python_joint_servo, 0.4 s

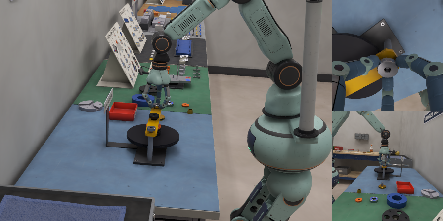R joints -9 23 104 -2 46 163, 474 70 996, 1 0 -100, -89 -45 -1, 27, tips 0 -22 147, 19 11 147, -18 11 146. Torso joints 301. Base. Camera 353 1841 1648, 4 -93 -36, -100 -7 6
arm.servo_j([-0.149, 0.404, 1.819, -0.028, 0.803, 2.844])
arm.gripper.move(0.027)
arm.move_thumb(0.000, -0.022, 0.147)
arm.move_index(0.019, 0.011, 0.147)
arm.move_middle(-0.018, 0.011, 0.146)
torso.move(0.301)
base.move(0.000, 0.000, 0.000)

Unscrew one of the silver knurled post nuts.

arm.servo_j([-0.147, 0.403, 1.821, -0.022, 0.802, 2.440])
arm.gripper.move(0.010)
arm.move_thumb(0.000, -0.014, 0.143)
arm.move_index(0.008, 0.005, 0.141)
arm.move_middle(-0.008, 0.005, 0.141)
